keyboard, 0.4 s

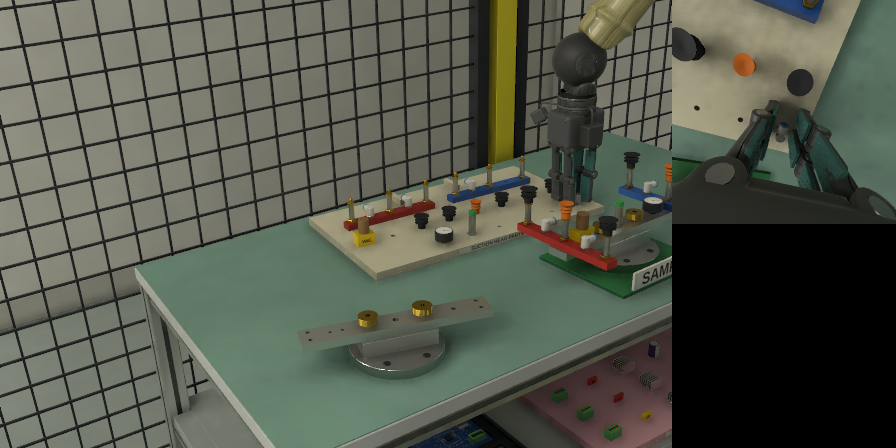R 379 536 1282, 0 100 0, 90 0 44, 24. Base. Camera 570, -3 41 91, 100 7 0

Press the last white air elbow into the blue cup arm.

> x24
